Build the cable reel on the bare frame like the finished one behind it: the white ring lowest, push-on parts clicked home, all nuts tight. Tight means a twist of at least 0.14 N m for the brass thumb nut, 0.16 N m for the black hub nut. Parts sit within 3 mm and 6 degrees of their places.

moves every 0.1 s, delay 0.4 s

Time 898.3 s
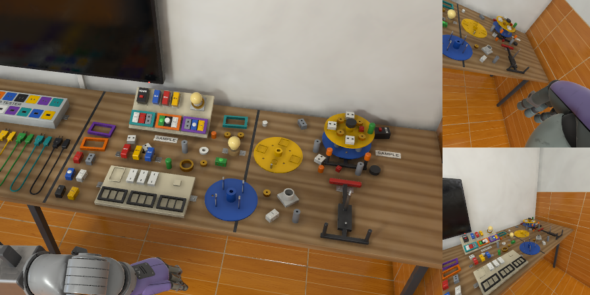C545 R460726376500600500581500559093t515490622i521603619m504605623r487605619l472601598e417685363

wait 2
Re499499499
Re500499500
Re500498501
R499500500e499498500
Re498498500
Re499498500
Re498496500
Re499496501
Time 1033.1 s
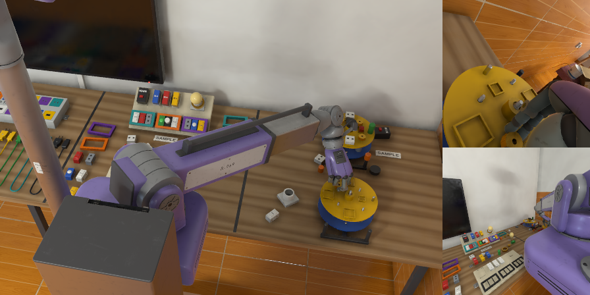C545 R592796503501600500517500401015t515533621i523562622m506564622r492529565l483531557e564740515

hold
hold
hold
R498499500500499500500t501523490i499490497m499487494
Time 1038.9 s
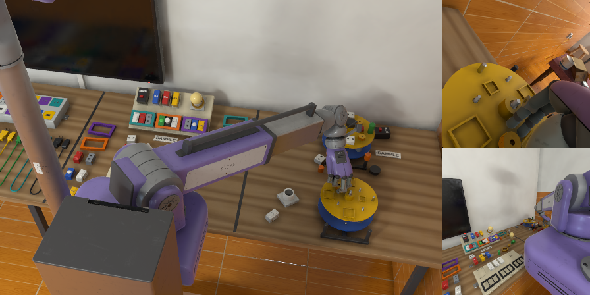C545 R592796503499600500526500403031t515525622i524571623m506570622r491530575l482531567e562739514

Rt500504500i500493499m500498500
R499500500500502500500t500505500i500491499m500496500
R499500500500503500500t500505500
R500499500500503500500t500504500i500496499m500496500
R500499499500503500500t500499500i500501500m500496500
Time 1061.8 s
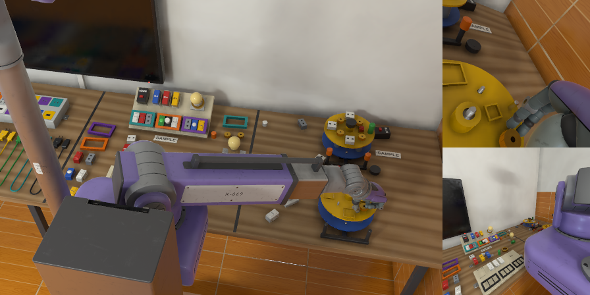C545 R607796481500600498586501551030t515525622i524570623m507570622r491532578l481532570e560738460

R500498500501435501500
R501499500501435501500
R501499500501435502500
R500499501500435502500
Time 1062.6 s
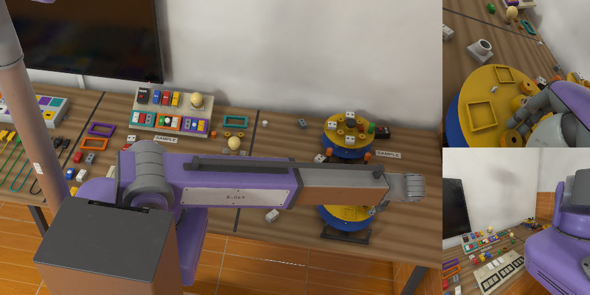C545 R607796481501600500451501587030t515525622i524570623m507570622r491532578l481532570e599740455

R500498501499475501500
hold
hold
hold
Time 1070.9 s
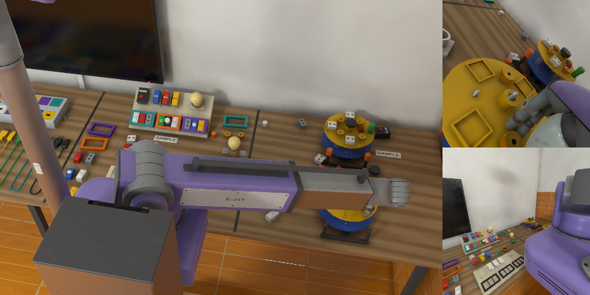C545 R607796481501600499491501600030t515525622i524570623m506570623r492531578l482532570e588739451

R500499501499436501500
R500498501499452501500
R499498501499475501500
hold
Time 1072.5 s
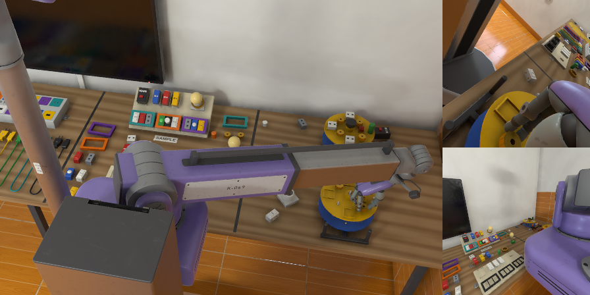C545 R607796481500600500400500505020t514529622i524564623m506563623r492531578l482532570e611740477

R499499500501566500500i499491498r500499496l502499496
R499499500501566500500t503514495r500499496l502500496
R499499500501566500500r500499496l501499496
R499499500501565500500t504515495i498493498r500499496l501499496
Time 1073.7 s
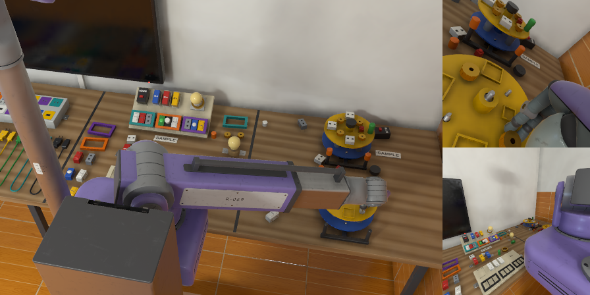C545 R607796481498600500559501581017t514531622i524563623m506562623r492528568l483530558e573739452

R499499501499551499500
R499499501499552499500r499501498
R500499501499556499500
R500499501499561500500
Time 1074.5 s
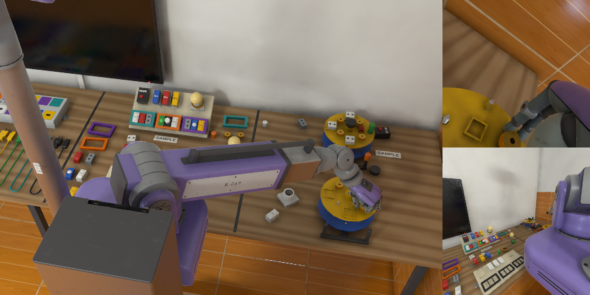C545 R607796481500600501590501456017t514531622i524563623m506562623r492529565l483531557e557738477

R500499500499566501500
R500499500499565501500
R500499500499565501500
R500499500500565501500
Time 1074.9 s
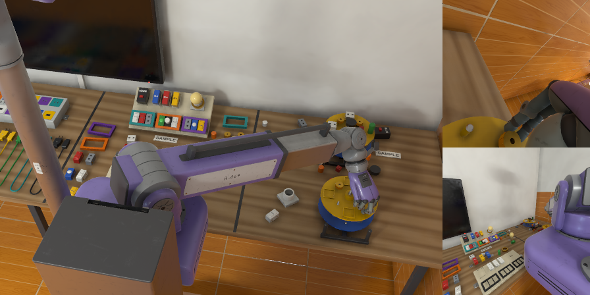C545 R607796481501600501526501404017t514531622i524563623m506562623r492529565l483531557e571739494

R500499499500552502500
R500499499500530502500
hold
hold
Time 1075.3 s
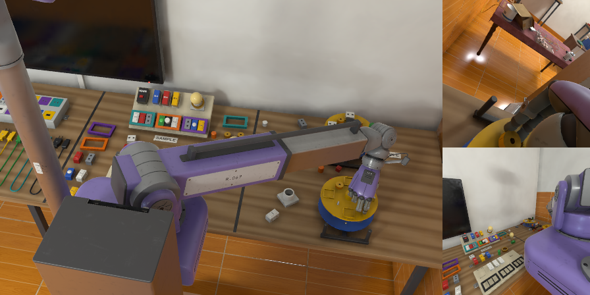C545 R607796481502600500453501412017t514531622i524563623m506562623r492529565l483531557e593740497

Rt504514495i498491498r500500498
Rt503511497i499493499m500495498
R500499500500498500500t501504499i500498499m500498499r500500499
R500499500500497500500t499500500i500501500m500501500r500500501l500500501
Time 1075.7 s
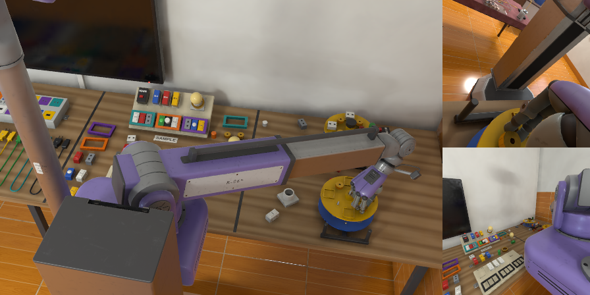C545 R607796481500600500418500443017t514531622i524563623m506562623r492529565l483531557e604740492

R500499500500496500500t500499500l500500501
R499499499500495500500i500501500m500501500l501500500
R499499499500491500500t500499500i500501500m500501500r500500499l500500499
R499499500500485500500t500497500i500503500m500503500
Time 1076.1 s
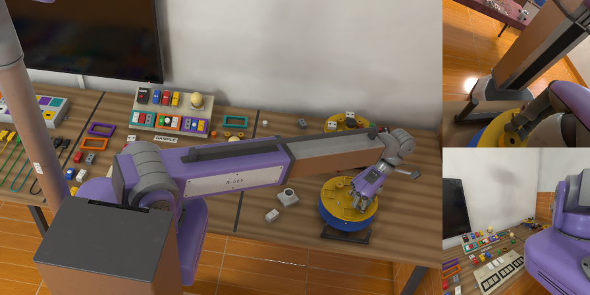C545 R607796481500600500418500442017t515530622i524563623m506562623r492529564l483531557e604740492

R499499500500468500500t500495500i500506500m500506500r500500503l500500504
R499499500500450499500t501496500i500504500r499501506
R498499500500438499500t501499500i500503500l500500509
R499499500500435499500l500500505
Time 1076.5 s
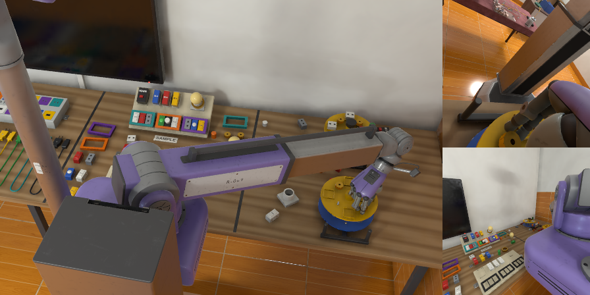C545 R607796481500600500424500435021t514528622i524565623m506564623r492529565l483531556e603740493

R499499500499434500500r500501503l500501508
R499499500499435499500r500501503
R499499500500434499500r500501503l500501506
R499499500501435499500r500501503l500501502
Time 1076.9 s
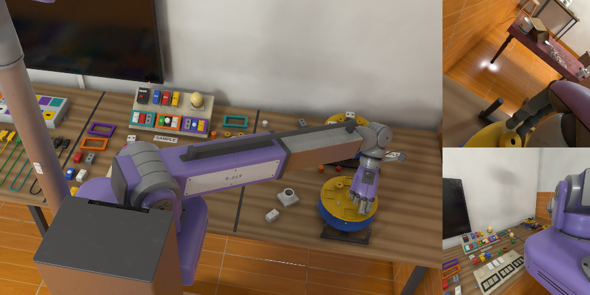C545 R607796481500600501479501402030t515524622i524569623m506570623r491530571l482531563e590740498

R499499500501435499500l500501502
R499498500501436499500r500500501l500501502
R499498500501440499500r500500501
R499498499501446498500
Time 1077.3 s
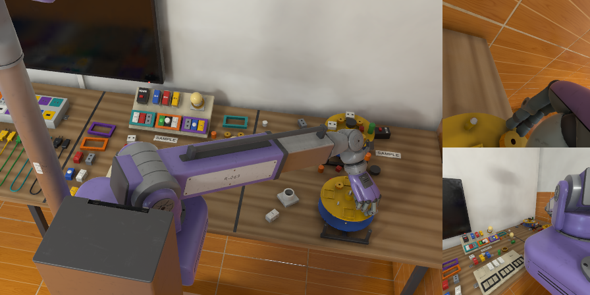C545 R607796481499600500560501420030t515525622i524570623m506570623r491531576l482531568e568739492

R499499499501449498500
R500499499501450499500
R501499499501450500500
R501499499501447500500t499499500
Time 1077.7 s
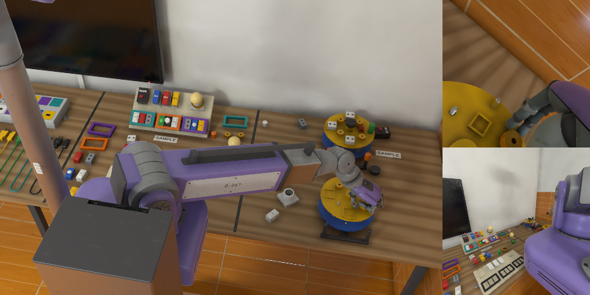C545 R607796481498600500599502488030t515525622i524570623m506570623r491531578l482532570e557738475

R501499500502443500500
R501499501502438500500
R501499501502436500500
R500499500502435501500
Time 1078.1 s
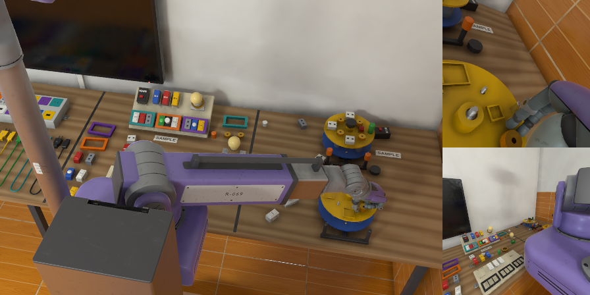C545 R606796481499600499590502544029t516526622i524570623m506570623r491532578l482532570e560738460

R500498500501435501500
R500498500501434501500
R500499501500435501500
R500499501500435502500
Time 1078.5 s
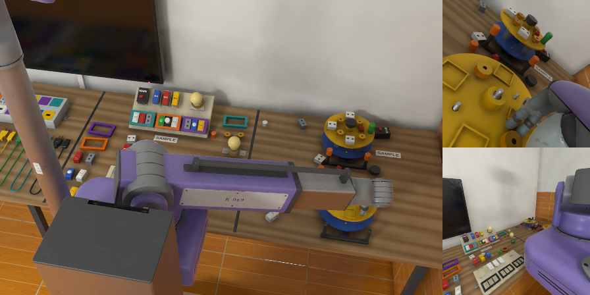C545 R607796481500600498533501594030t515525622i524570623m506570623r491532578l482532570e577739451

R500499501500435502500
R500498500500435501500
R500498500499436501500
R499498501499452501500
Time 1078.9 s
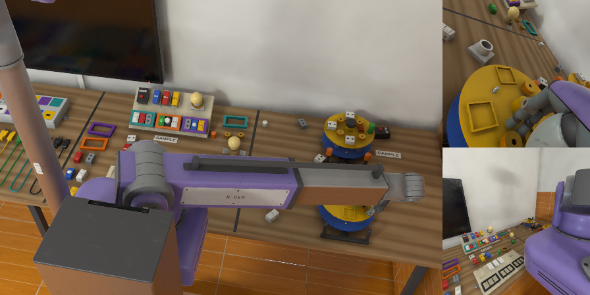C545 R607796481501600500442501581030t515525622i524570623m506570623r491532578l482532570e599740455

R499499501499474501500
hold
R500499500
hold
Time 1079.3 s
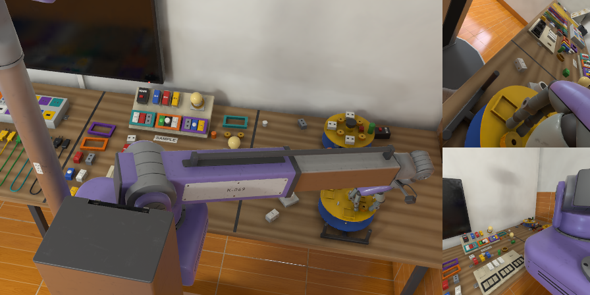C545 R607796481501600501402501521030t515525622i524570623m506570623r491532578l482532570e610740472

hold
R499499500500502500500t500502500i500497500m500499500
R499499500500503500500t500505500i500494500m500495500
R499499500500503500500t500506500i500493500
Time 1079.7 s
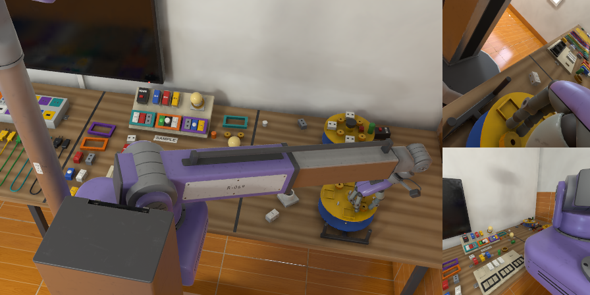C545 R607796481500600500400500498030t515525622i524570623m506570623r491532578l482532570e611740479

R499499500500503500500t500505500i500493499m500495500
R499499500500503500500t500502500i500494499m500495500
R500499500500503500500t500500499i499499500m500495500
R500499500500505500500i499500500m500495500
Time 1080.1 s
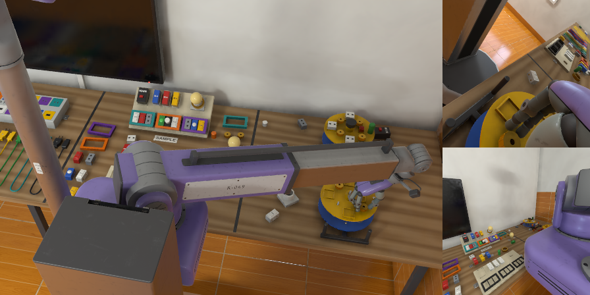C545 R607796481500600500400500501024t515528622i524566623m506567623r491532578l482532570e611740478

R500499500500511500500t501505499i499498500m500499499
R499500499500529500500t501510498i499495499m500497498r500499497l501500499
R499500499500548500500t502513497i499494499m500495497r500499496l502499496
R499499499500561500500r500499496
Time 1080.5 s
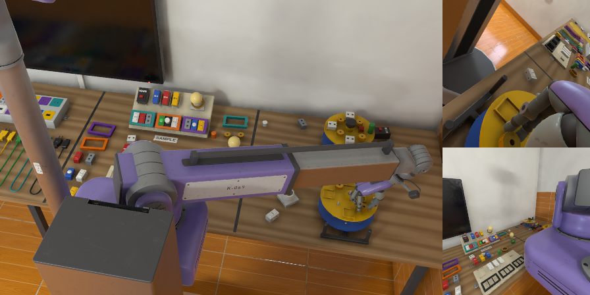C545 R607796481500600500400500504019t515528623i525563623m506562623r491532578l482532570e611740477

R499499500500565500500t503512496i499493498m499493497r500499496l502499496
R499499500501566499500t503513496i499492498m499492497r500499496l502499496
R499499500501566499500t503514495r500499496l501499496
R499499500501566499500r500499496l501499496
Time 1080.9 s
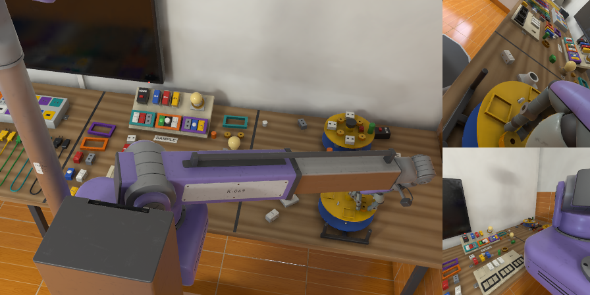C545 R607796481500600499412500547017t514530622i524563623m507562623r492531576l482532568e610740469

R499499500501566500500r500499496l501500497
R498499500500566499500m500494498r500499496l501500497
R498499500500565499500r500499496
R498499500500561499500
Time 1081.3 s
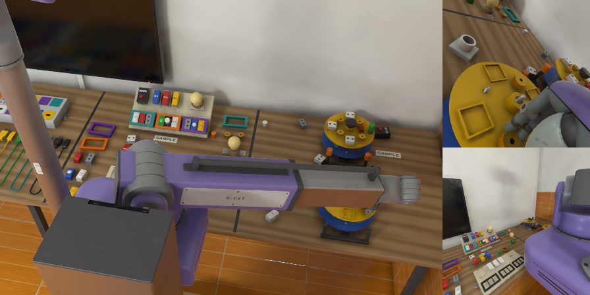C545 R607796481500600499467501594017t514530622i524562623m506562623r492530572l484530563e596740453

R499499500500558499500r500500496l500501499
R499499501500554498500
R499499501499551498500
R499499501499550499500
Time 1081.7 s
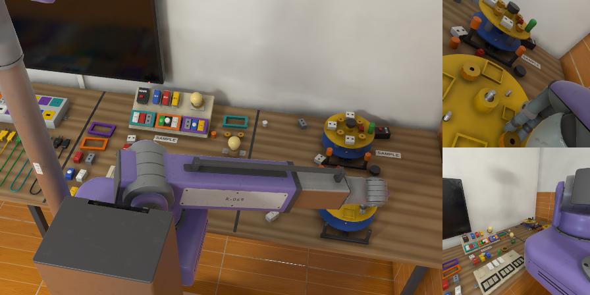C545 R607796481498600499549501587017t514531622i524562623m506562623r492529568l484530559e573739452

R499499501499550499500t503513496m500493497r500500497l500500499
R499499501499552499500
R499499501499556499500
R500499501499561500500
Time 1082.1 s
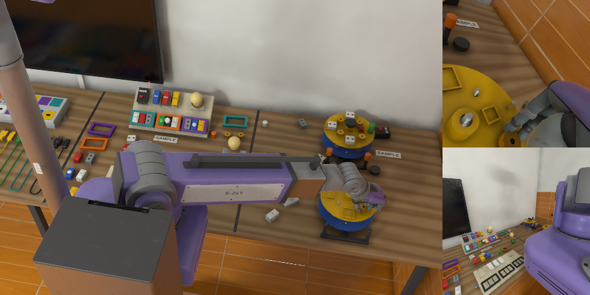C545 R607796481499600501597501524017t514531622i524563623m506562623r492529566l483531557e559738462

R500499501499564500500
R500499501498566500500
R500499500498566500500
R500499501499566501500
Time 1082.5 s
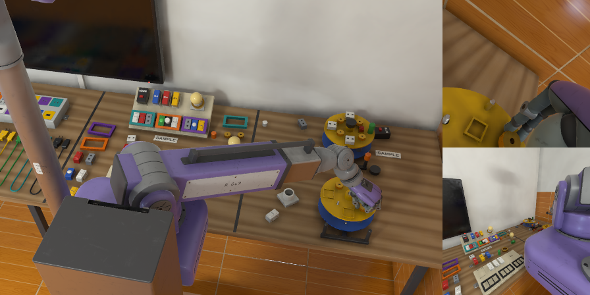C545 R607796481499600501590501457017t514531622i524563623m507562623r492528564l483531556e557738477

R500499500499565501500
R500499500499566501500
R500499500499566501500
R500498500500566501500
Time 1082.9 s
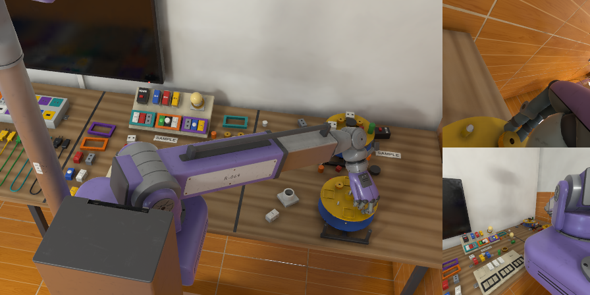C545 R607796481501600501536501407017t514530622i524562623m507562623r492528564l483531556e571739494

R500498499500553502500
R500498499500530502500
hold
hold
